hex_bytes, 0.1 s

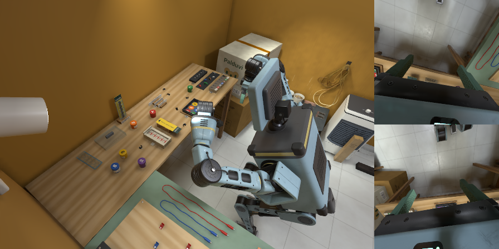R 376 764 994, 0 100 0, -49 0 -87, 110. L 99 835 716, 0 100 0, -49 0 -87, 110. Base. Camera 1827, 2 72 70, 100 -3 0

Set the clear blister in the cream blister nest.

80080080080080080000080080080080080080000098885C7E1
